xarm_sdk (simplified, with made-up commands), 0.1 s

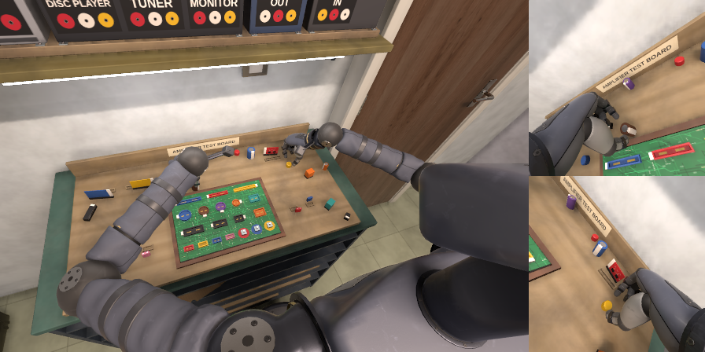R 609 -123 55, 0 0 -100, 94 34 0, 17, tips 15 24 125, 15 69 126, 6 44 74, -10 40 66, -21 39 60. L 598 231 75, 0 0 -100, -98 -18 0, 21, tips 15 -22 124, 15 -72 125, 6 -43 75, -10 -40 67, -21 -39 59. Camera 78 252 739, 55 -29 -78, -34 -93 11
right.set_servo_cartesian([609.3, -123.4, 55.2, 179.9, 0.0, 110.1])
right.set_gripper_position(154)
right.move_thumb(15.1, 23.8, 124.7)
right.move_index(15.0, 69.0, 125.6)
right.move_middle(6.3, 43.5, 73.8)
right.move_ring(-9.6, 40.2, 65.8)
right.move_little(-21.5, 39.0, 59.6)
left.set_servo_cartesian([597.7, 231.5, 75.1, 179.8, -0.2, -79.6])
left.set_gripper_position(185)
left.move_thumb(15.4, -21.7, 124.3)
left.move_index(14.9, -71.7, 125.0)
left.move_middle(6.3, -43.4, 74.7)
left.move_ring(-10.0, -40.0, 66.5)
left.move_little(-21.4, -39.0, 59.2)

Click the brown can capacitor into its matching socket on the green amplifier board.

right.set_servo_cartesian([609.4, -123.4, 55.4, 179.9, 0.0, 110.1])
right.set_gripper_position(153)
right.move_thumb(15.2, 23.7, 124.8)
right.move_index(14.7, 69.0, 125.6)
right.move_middle(6.2, 43.6, 74.0)
right.move_ring(-9.6, 40.3, 65.9)
right.move_little(-21.3, 38.9, 59.7)
left.set_servo_cartesian([598.0, 231.6, 66.9, 180.3, 0.0, -78.6])
left.move_thumb(15.4, -21.8, 124.3)
left.move_index(14.7, -71.4, 125.0)
left.move_middle(6.1, -43.9, 73.9)
left.move_ring(-10.1, -40.9, 66.1)
left.move_little(-21.1, -39.0, 59.1)
